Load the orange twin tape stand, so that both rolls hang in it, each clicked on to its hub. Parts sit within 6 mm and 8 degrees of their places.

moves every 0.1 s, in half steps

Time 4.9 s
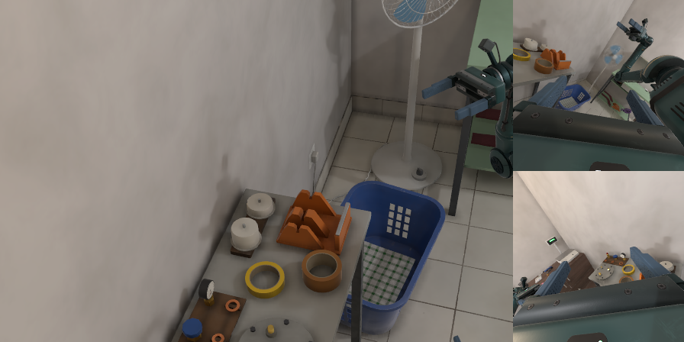C543 R577733538410507458460518590110e635804565 L583778425491507599594468511110e645811339

hold
B504500499
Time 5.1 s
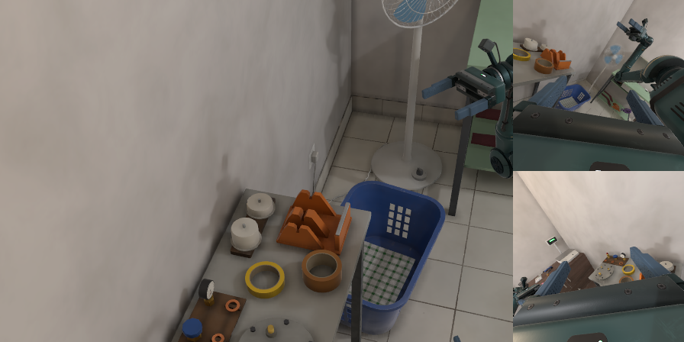C543 R577733538410507458460518590110e635804565 L583778425491507599594468511110e645811339

B516499496
B530498493
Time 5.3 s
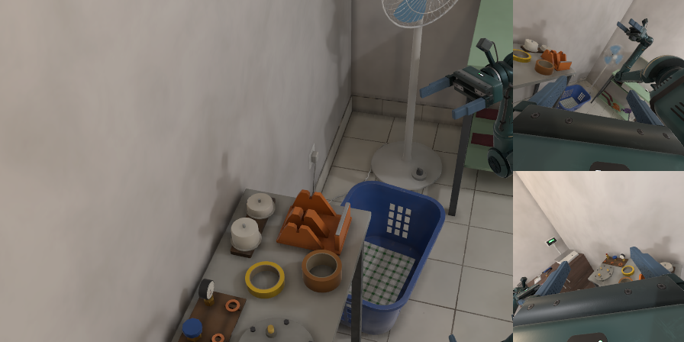C543 R574732539409507459460518590110e633804565 L579778426492507599594468510110e642811340

B543497490
B552496487
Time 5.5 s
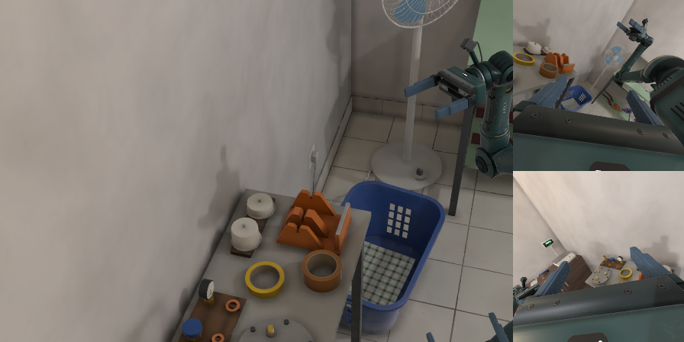C543 R565733541409507460462518591110e626804566 L567778428494507600594468508110e631811340

B556496486
B556496487
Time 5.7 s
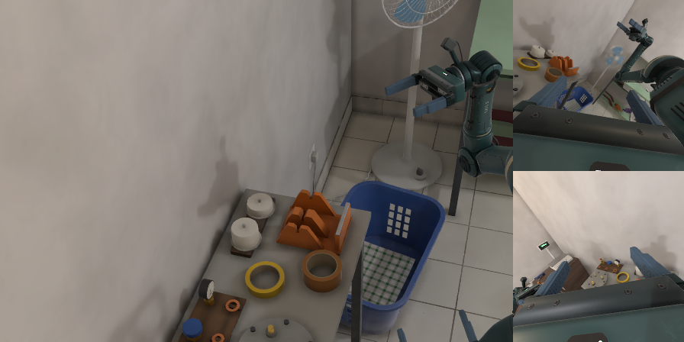C543 R557733543408507462463518591110e616804568 L557778430495507600594468507110e616811342

B551496488
B541497490
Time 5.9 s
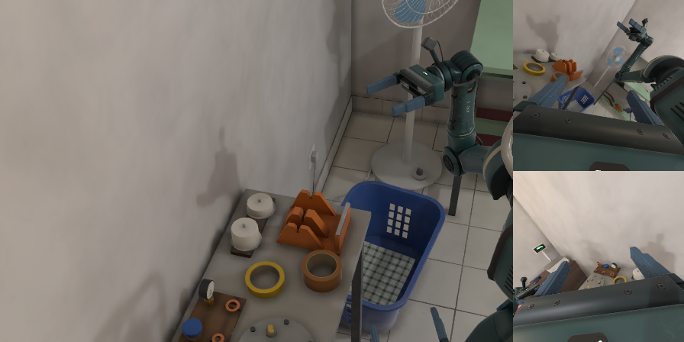C543 R544733547407507464466518592110e606804569 L542778433498507600594467504110e602811343

B528498493
B513499497
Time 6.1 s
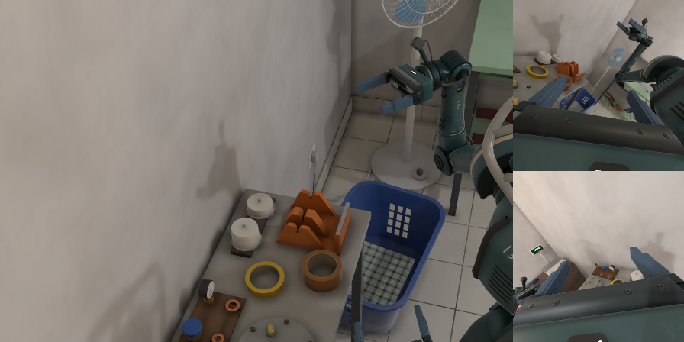C543 R539733548407507465466518592110e600804570 L536778435499507600594467503110e594811345

hold
hold
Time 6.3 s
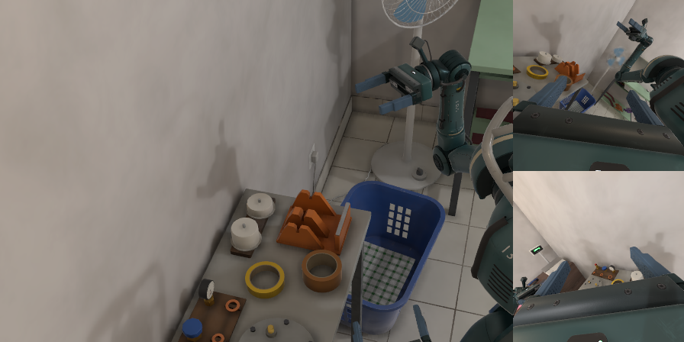C543 R540733548407507464466518592110e600804570 L537778434499507600595468503110e593811345

hold
hold
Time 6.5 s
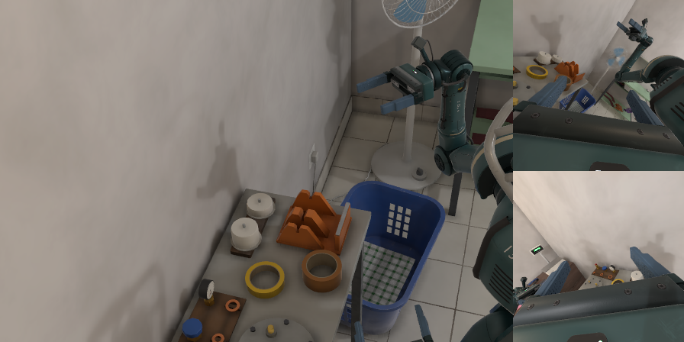C543 R540733548407507465466518592110e600804570 L537778434499507600595468504110e593811345

hold
hold
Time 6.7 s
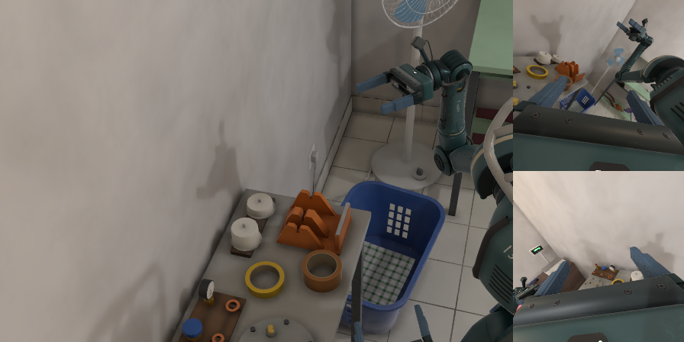C543 R540733548407507465466518592110e600804570 L537778434499507600595468504110e593811345

R498504499502502495500
R495512498505502489500
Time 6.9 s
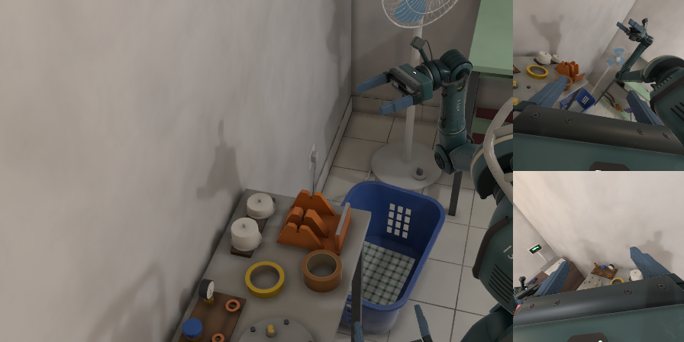C543 R540733548407510465468518593110e600803571 L537778434499507600595468504110e593811345

R484530491508504482500
R473548486512506477500
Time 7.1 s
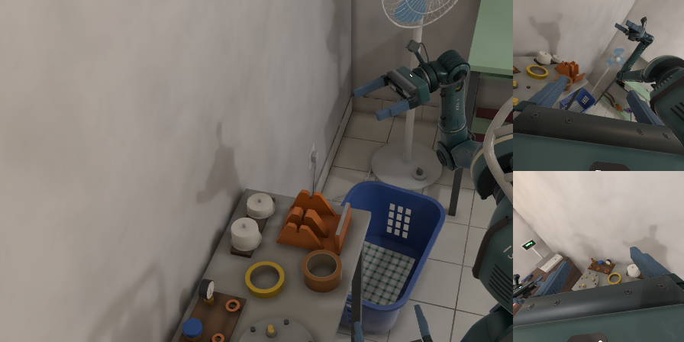C543 R538737547407519468471517594110e602801573 L537778434499507600595468504110e593811345

R463566479513506475500
R455580474511506474500
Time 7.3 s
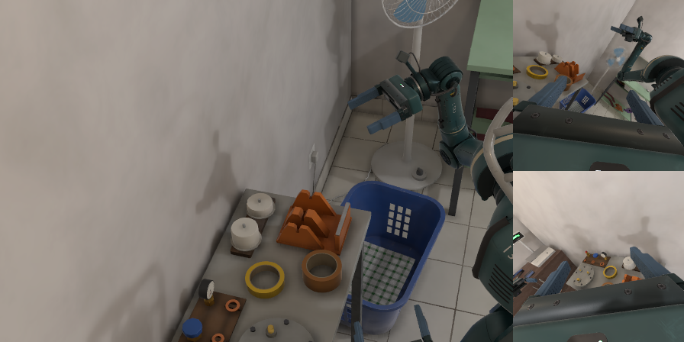C543 R533745544409529471475515596110e604800574 L537778434499507600595468504110e593811345

R451586472510504476500
R451584472511504481500
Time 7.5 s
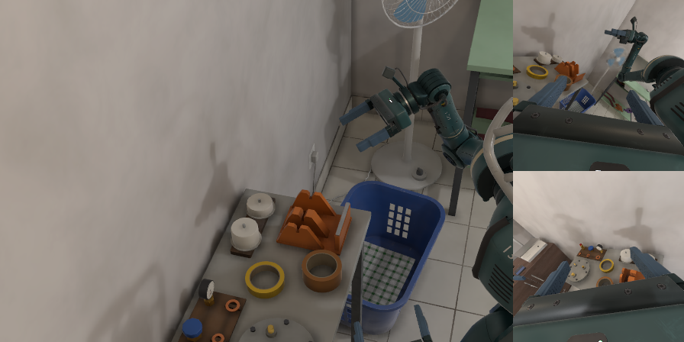C543 R529753542411536473477514596110e606800574 L537778434499507600595468504110e593811345

R450584469510504482500
R450584469508504482500
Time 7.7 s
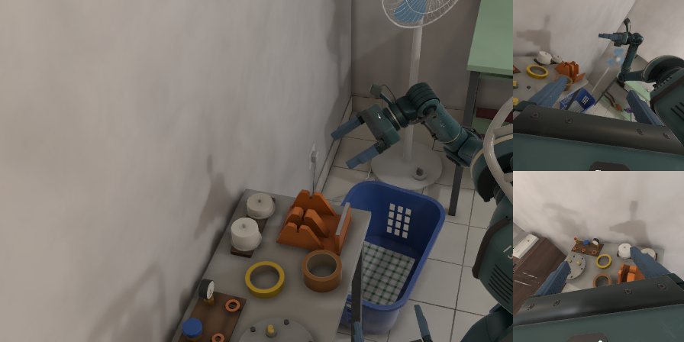C543 R521765538414546477480511597110e607800574 L537778434499507600595468504110e593811345

R450584469507504484500
R449582471506504485500
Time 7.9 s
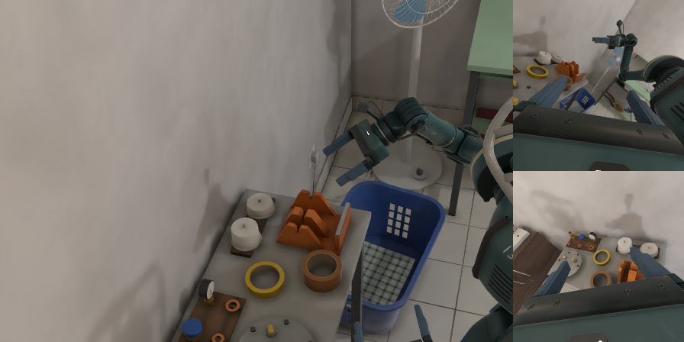C543 R516774535417552480482509598110e606799575 L537778434499507600595468504110e593811345

R449582471507504484500
R449582471507502484500e461506489
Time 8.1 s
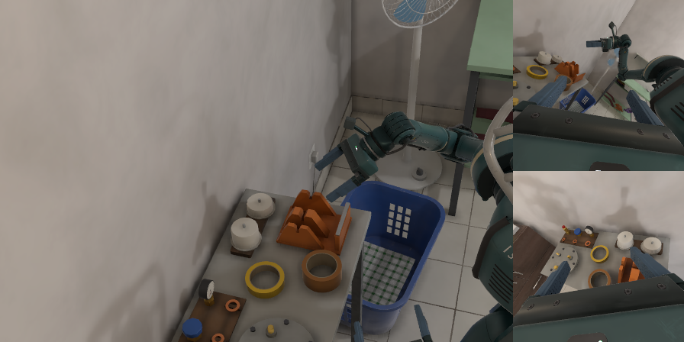C543 R511781532419556482484508598110e604798575 L537778434499507600595468504110e593811345

R449582471506502485500
R449580471506504485500
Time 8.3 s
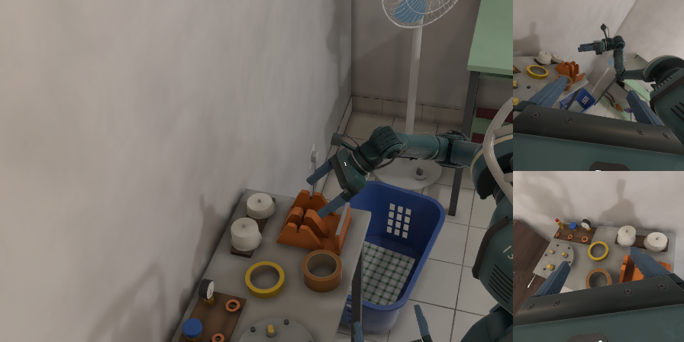C543 R504793528423563485486506599110e599800573 L537778434499507600595468504110e593811345

R449580471507504484500
R447582470507504484500
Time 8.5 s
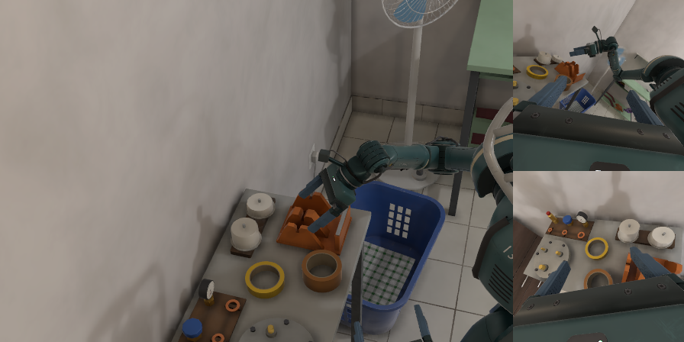C543 R500800526427567488487504599110e593803569 L537778434499507600595468504110e593811345

R447582470508504486500
R447580470507504488500
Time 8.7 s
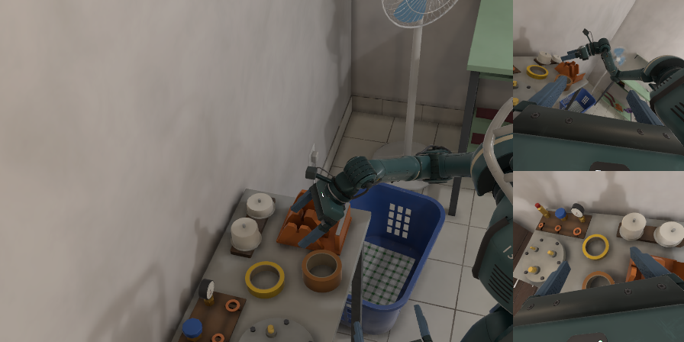C543 R493811522431572492489501599110e588806565 L537778434499507600595468504110e593811345

R447580470503502493500
R448578469502502496500
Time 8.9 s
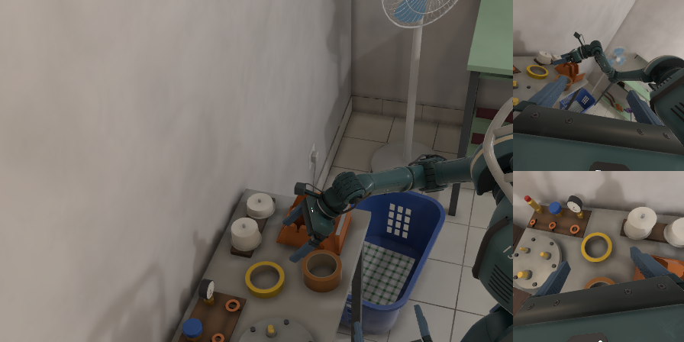C543 R487820519433574493490500600110e584808560 L537778434499507600595468504110e593811345

R450574469
R453568473
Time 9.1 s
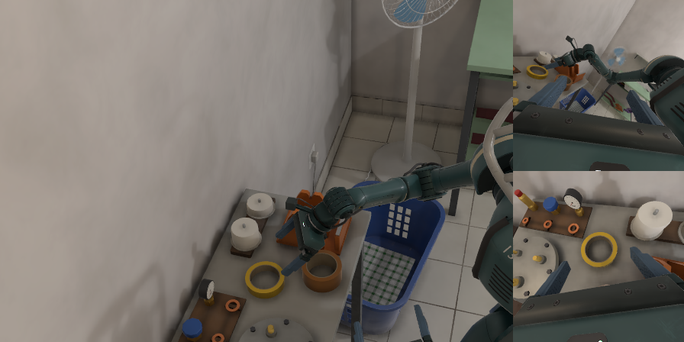C543 R482829516434575494491499600110e582811555 L537778434499507600595468504110e593811345

R463550479
R476532485
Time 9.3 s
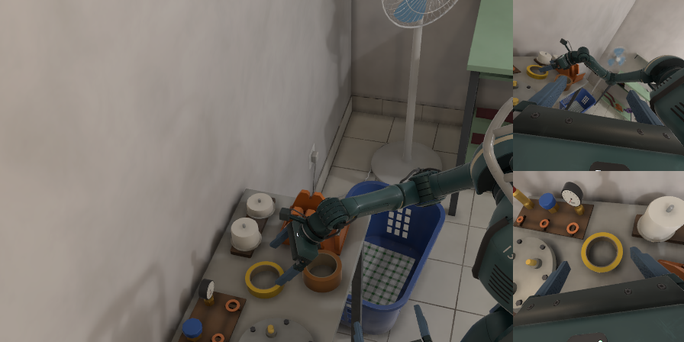C543 R478833514434575494491499600110e580813551 L537778434499507600595468504110e593811345

R488514493
R496504498
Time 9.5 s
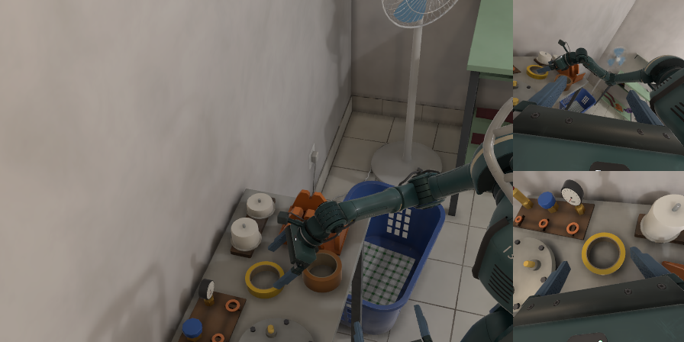C543 R478835513433574494491499600110e579813550 L537778434499507600595468504110e593811345

hold
hold
R493512501
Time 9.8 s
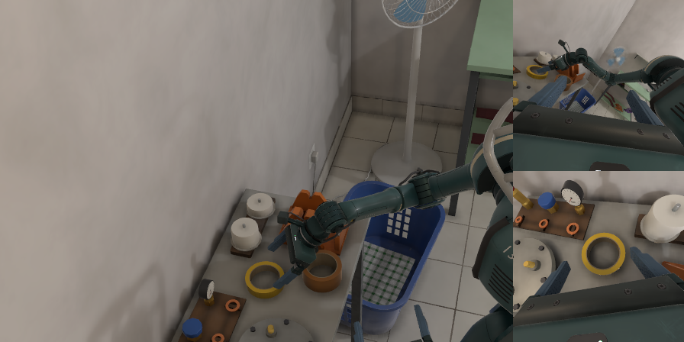C543 R478835513433574494491500600110e579813550 L537778434499507600595468504110e593811345

R488524503498498499500
R481536505
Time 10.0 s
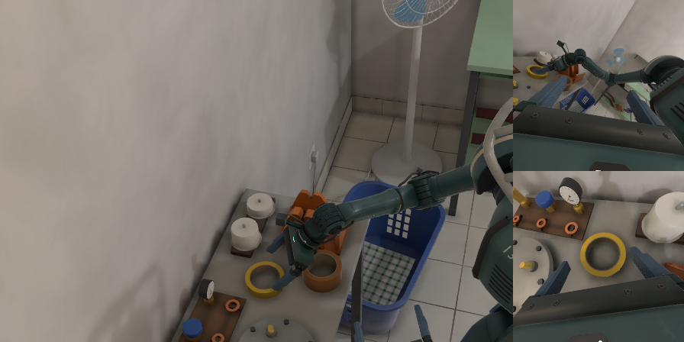C543 R476837513434575493490500600110e579813549 L537778434499507600595468504110e593811345

R477542507
R479540504
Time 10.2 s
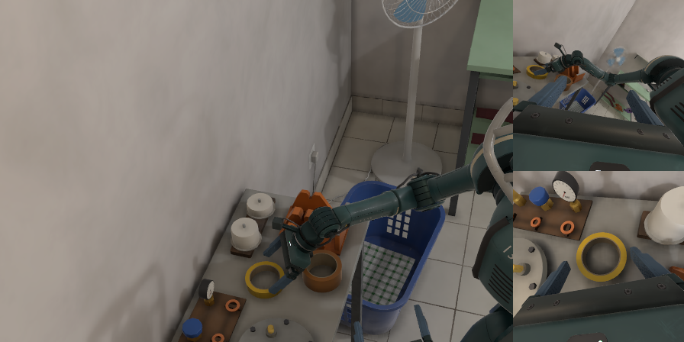C543 R474841514434575493490501599110e578814548 L537778434499507600595468504110e593811345

R480532500
R483524499
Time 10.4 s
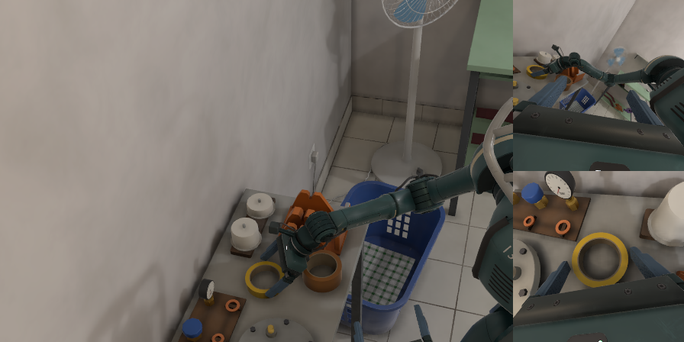C543 R472845514434575493490500599110e577814547 L537778434499507600595468504110e593811345

R486520498
R492512499
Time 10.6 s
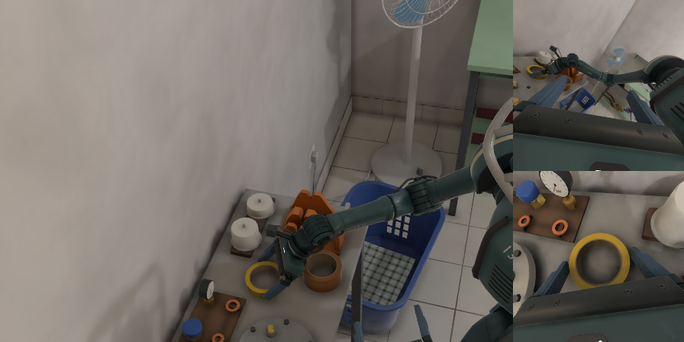C543 R470848514434575493490500599110e576814545 L537778434499507600595468504110e593811345

hold
hold
hold
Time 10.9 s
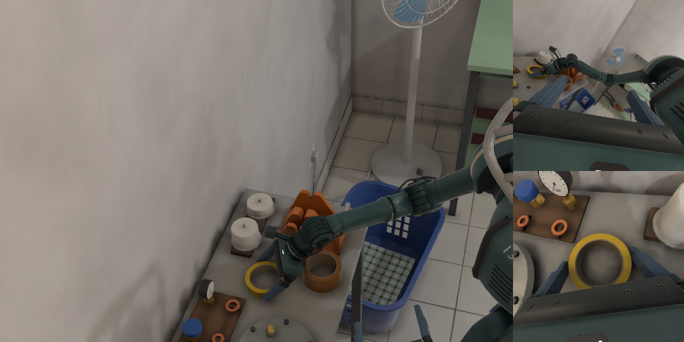C543 R469849514434574493490500599110e576814545 L537778434499507600595468504110e593811345

hold
R500500500500500500476
hold
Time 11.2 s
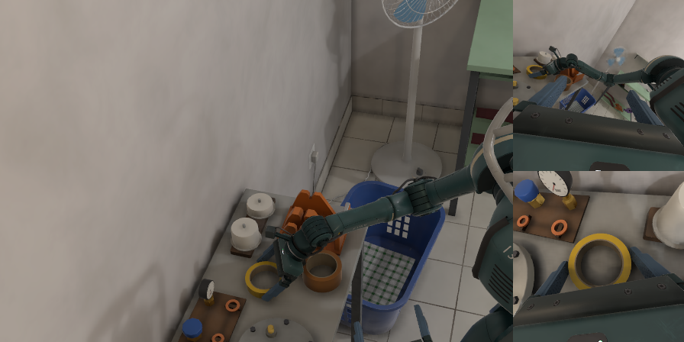C543 R469849514434574493490500599106e576814545 L537778434499507600595468504110e593811345

hold
hold
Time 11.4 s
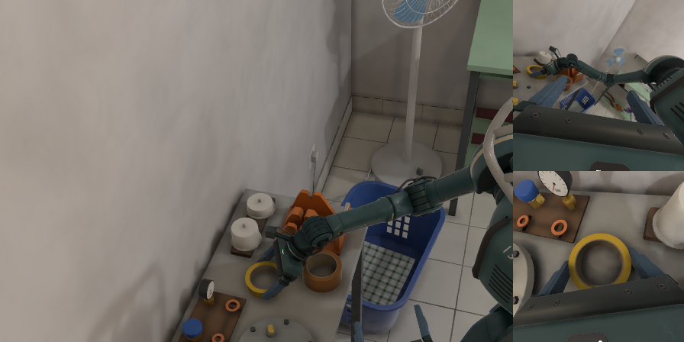C543 R469849514434574493490500599100e576814545 L537778434499507600595468504110e593811345

hold
hold
R499492502
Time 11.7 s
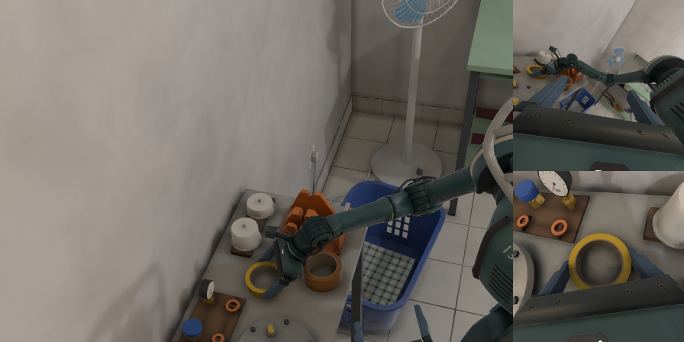C543 R469849514434575493490500599100e576814545 L537778434499507600595468504110e593811345

R498478504
R498458510500502500500
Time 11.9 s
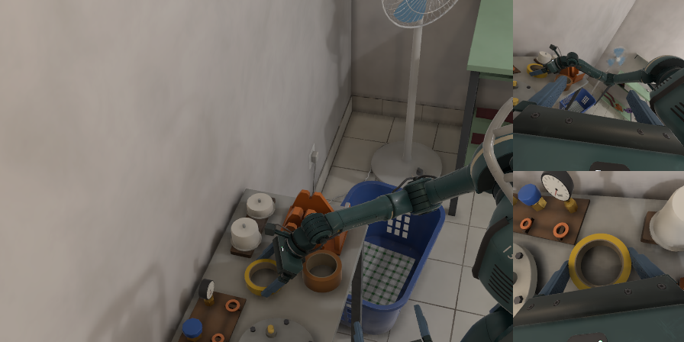C543 R469846514434574493490500599100e576814546 L537778434499507600595468504110e593811345

R499440522500506500500
R498430539500510500500
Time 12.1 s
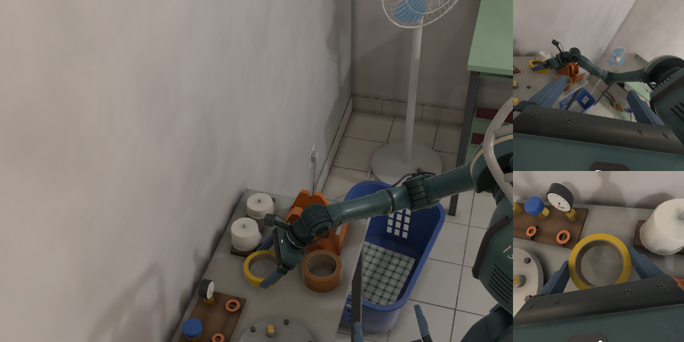C543 R469838518433574495493500600100e575812548 L537778434499507600595468504110e593811345

R496430559500516500500
R496440575500520500500
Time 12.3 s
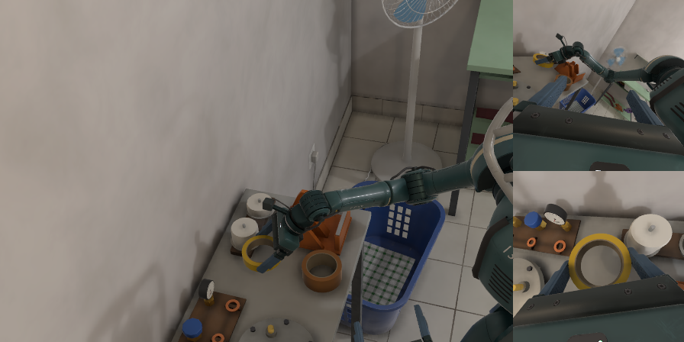C543 R469832523433574498498501600100e574810550 L537778434499507600595468504110e593811345

R495452587500520500500
R494466593500520500500e503484523
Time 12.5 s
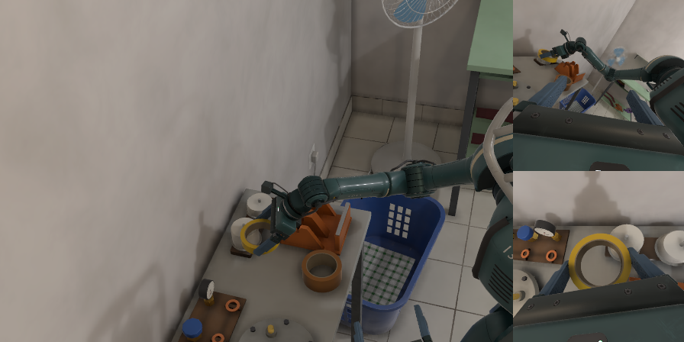C543 R468826535433574504507501600100e574807554 L537778434499507600595468504110e593811345

R495476596502518501500
R494486598502518501500
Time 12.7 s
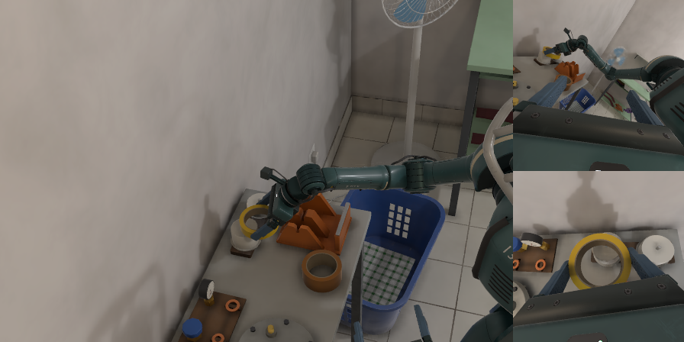C543 R468823546434574509514500599100e575805556 L537778434499507600595468504110e593811345

R494492598500520500500
R496504599500522500500
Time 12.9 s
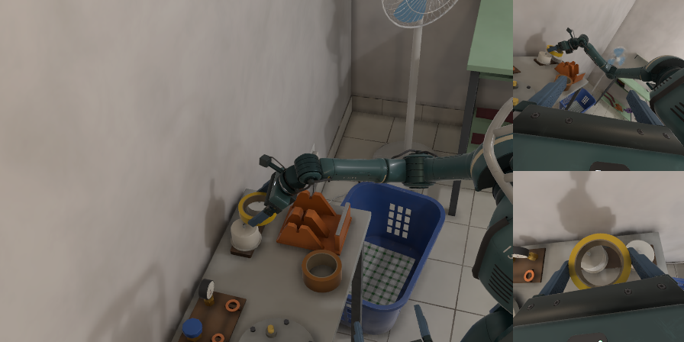C543 R467823557435574514522501598100e575803559 L537778434499507600595468504110e593811345

R496514599502522501500
R495524592502522501500
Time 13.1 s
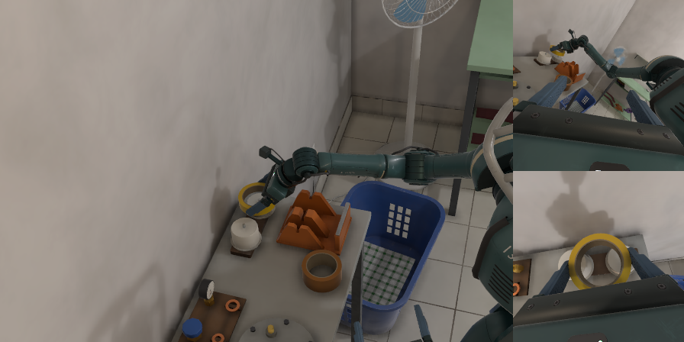C543 R467825565436574518528501596100e576802560 L537778434499507600595468504110e593811345

R496534579500524500500e497490507
R499538556500522500500e498490505
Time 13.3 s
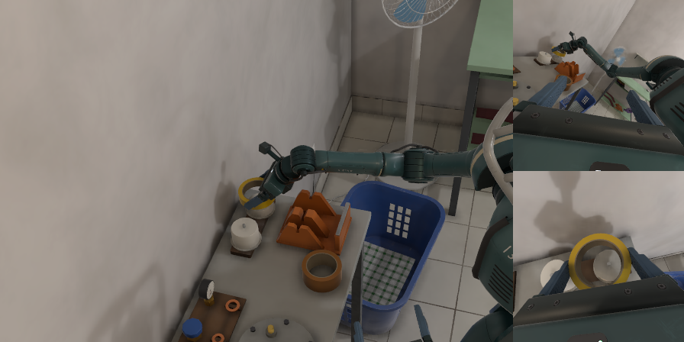C543 R467828574438574524537501593100e575801561 L537778434499507600595468504110e593811345

R500532530502516501500e497494503
R500522511500510500500e497496501
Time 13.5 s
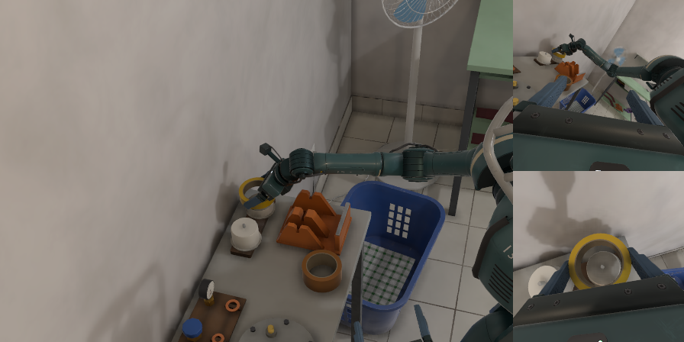C543 R467832578439574529543500590100e575800561 L537778434499507600595468504110e593811345

R501510503
hold
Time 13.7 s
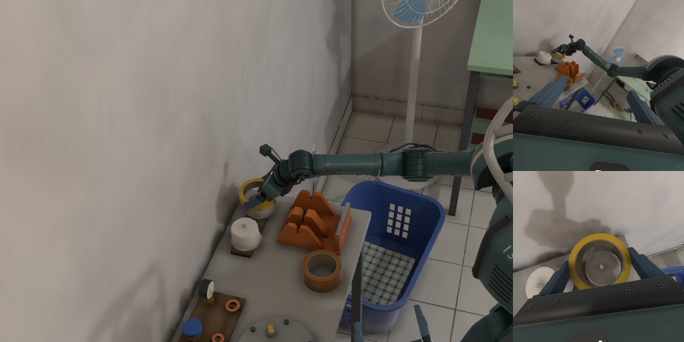C543 R467833578440574530545501589100e575800561 L537778434499507600595468504110e593811345

hold
hold
R503512499
